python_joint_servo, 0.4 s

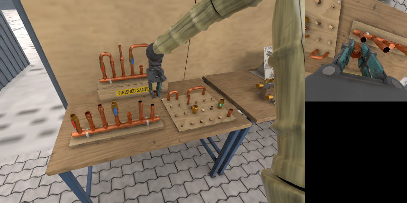R joints 142 17 20 98 -33 -53 26, 775 -194 210, 0 0 -100, -3 100 0, 23. Torso joints 600. Base. Head -14 37. Camera 135 -22 650, 78 -19 -60, -24 -97 0
arm.servo_j([2.471, 0.292, 0.351, 1.707, -0.570, -0.922, 0.451])
arm.gripper.move(0.023)
torso.move(0.600)
base.move(0.000, 0.000, 0.000)
head.move(-0.243, 0.644)

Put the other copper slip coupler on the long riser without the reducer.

arm.servo_j([2.486, 0.200, 0.413, 1.702, -0.506, -0.935, 0.513])
arm.gripper.move(0.000)
head.move(-0.242, 0.645)
